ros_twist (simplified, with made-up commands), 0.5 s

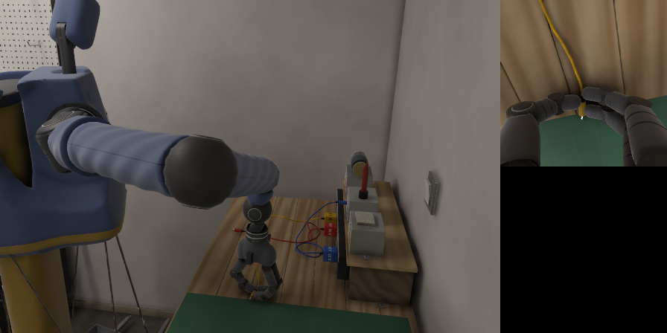R 530 -370 3, 0 0 -100, 77 -64 0, 3, tips 0 -16 158, 15 7 160, -15 12 160. Base. Camera 276 -1397 764, 21 92 -34, 98 -22 1

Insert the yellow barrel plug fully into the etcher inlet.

twist: {linear: {x: 0.000, y: -0.001, z: 0.093}, angular: {x: -0.01, y: -0.01, z: -0.16}}
gripper: {position: 0.000}
thumb: {thumb_x: 0.000, thumb_y: 0.001, thumb_z: 0.001}
index: {index_x: 0.000, index_y: -0.002, index_z: 0.001}
middle: {middle_x: 0.000, middle_y: -0.001, middle_z: 0.000}
cmd_vel: {linear: {x: 0.000, y: 0.000}, angular: {z: 0.000}}
